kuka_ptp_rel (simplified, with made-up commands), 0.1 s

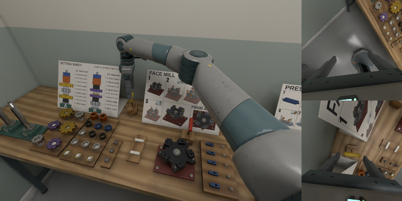R joints 93 19 -89 53 -89 94 -32, 785 -190 976, -1 0 -100, -91 41 0, 94. L joints 114 75 -81 128 -65 111 -98, 391 403 1125, 0 0 -100, 41 -91 0, 128. Torso joints 677. Base. Camera 135 -33 1415, 73 -31 -61, -39 -92 0

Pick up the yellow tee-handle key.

R: PTP_REL {A1 -0.16, A2 0.65, A3 -0.09, A4 1.67, A5 -0.47, A6 -0.78, A7 1.22}
